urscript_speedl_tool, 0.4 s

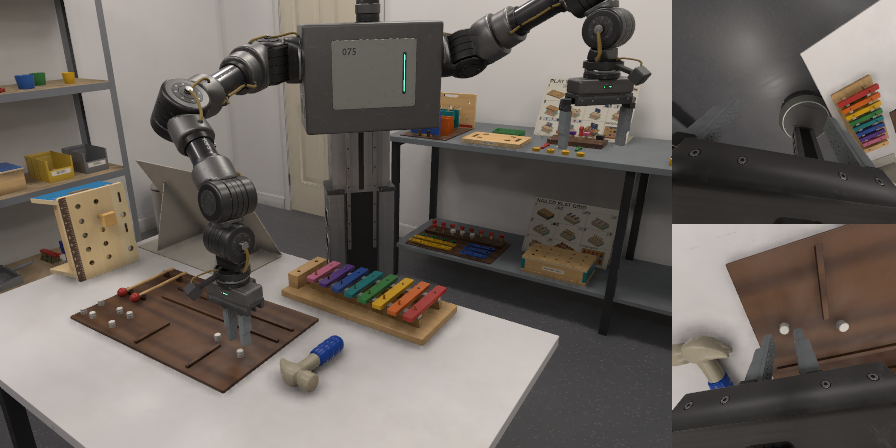R -208 588 919, 0 100 0, -81 0 59, 26. L 498 242 1049, 0 100 0, -99 0 -14, 110. Base. Camera 643, -1 36 93, 100 3 0

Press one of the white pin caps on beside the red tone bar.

speedl(in_tool([-0.001, 0.001, 0.032, 0.00, 0.00, 0.00]), a=5) # right
rq_move(195) # right
speedl(in_tool([0.000, 0.000, 0.000, 0.00, 0.00, 0.00]), a=5) # left
rq_move(0) # left
set_base([0.000, 0.000, 0.000])
